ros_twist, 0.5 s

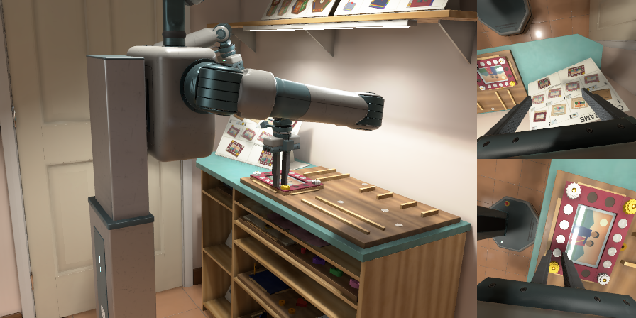R 460 47 49, 0 -1 -100, 100 9 0, 26. L 525 465 314, 30 0 -95, 1 100 0, 128. Base. Camera -429 -1198 524, 48 84 -25, 87 -50 2

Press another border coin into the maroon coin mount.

right_twist: {linear: {x: -0.001, y: 0.013, z: 0.008}, angular: {x: 0.00, y: 0.00, z: 0.00}}
right_gripper: {position: 0.026}
left_twist: {linear: {x: 0.000, y: 0.001, z: 0.000}, angular: {x: 0.00, y: 0.00, z: 0.00}}
left_gripper: {position: 0.128}
cmd_vel: {linear: {x: 0.000, y: 0.000}, angular: {z: 0.000}}
